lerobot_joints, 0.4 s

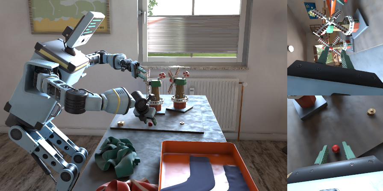R joints 110 47 -86 85 -74 50 -38, 631 -190 32, 25 59 -77, 92 -40 0, 46. L joints 133 76 -103 122 -92 11 -103, 562 228 216, 68 -68 -26, 2 37 -93, 38. Torso joints 326. Base. Camera 730 -1661 573, -9 96 -26, 100 9 -1
{"right_j1.pos": 110.2, "right_j2.pos": 47.5, "right_j3.pos": -86.3, "right_j4.pos": 85.4, "right_j5.pos": -74.3, "right_j6.pos": 50.4, "right_j7.pos": -38.3, "right_grip.pos": 42, "left_j1.pos": 133.1, "left_j2.pos": 76.3, "left_j3.pos": -103.4, "left_j4.pos": 122.2, "left_j5.pos": -91.9, "left_j6.pos": 11.4, "left_j7.pos": -103.5, "left_grip.pos": 35, "t1.pos": 326.1, "forward.pos": 0.0, "left.pos": 0.0, "turn_left.pos": 0.0}

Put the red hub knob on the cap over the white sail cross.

{"right_j1.pos": 110.2, "right_j2.pos": 47.6, "right_j3.pos": -86.2, "right_j4.pos": 85.4, "right_j5.pos": -74.3, "right_j6.pos": 50.4, "right_j7.pos": -38.3, "right_grip.pos": 7, "left_j1.pos": 133.1, "left_j2.pos": 76.3, "left_j3.pos": -103.4, "left_j4.pos": 122.2, "left_j5.pos": -91.9, "left_j6.pos": 11.4, "left_j7.pos": -103.6, "left_grip.pos": 35, "t1.pos": 326.1, "forward.pos": 0.1, "left.pos": 0.0, "turn_left.pos": 0.0}
